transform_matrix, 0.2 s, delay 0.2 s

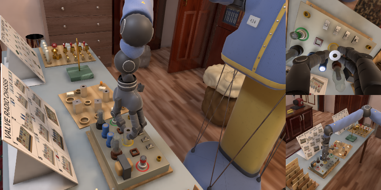R 830 87 108, -2 5 -100, -39 92 6, 19, tips 0 -20 175, 15 20 178, -15 22 178. Base. Camera 1089 617 651, -42 -72 -55, -89 46 8
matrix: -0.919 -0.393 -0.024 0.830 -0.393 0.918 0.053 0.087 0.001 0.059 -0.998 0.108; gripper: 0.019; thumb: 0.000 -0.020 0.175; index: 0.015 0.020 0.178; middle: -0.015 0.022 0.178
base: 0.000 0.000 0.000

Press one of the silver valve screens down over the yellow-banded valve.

matrix: -0.919 -0.394 -0.027 0.830 -0.395 0.917 0.051 0.088 0.004 0.058 -0.998 0.094; gripper: 0.004; thumb: 0.000 0.008 0.162; index: 0.015 -0.004 0.168; middle: -0.015 -0.003 0.168
